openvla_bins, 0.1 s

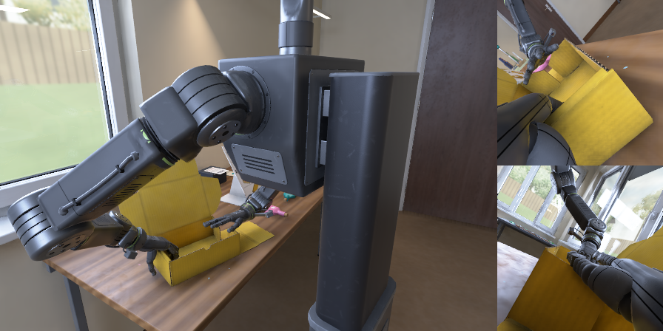R -73 251 971, -32 90 -29, -72 -43 -54, 40, tips 56 74 73, 29 122 79, 5 132 82, -19 124 78, -41 104 69. L -250 299 850, 9 93 36, -76 30 -57, 56, tips 12 -8 105, 17 -76 106, 3 -77 105, -10 -75 102, -23 -75 92. Base. Camera 552, -1 -96 -29

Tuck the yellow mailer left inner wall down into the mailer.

128 128 128 128 128 128 152 128 128 128 128 128 128 128 128 128 128 128 128 128 128 128 128 128 128 128 128 128 157 128 128 128 128 129 128 128 129 128 128 128 128 128 128 128 128 128 128
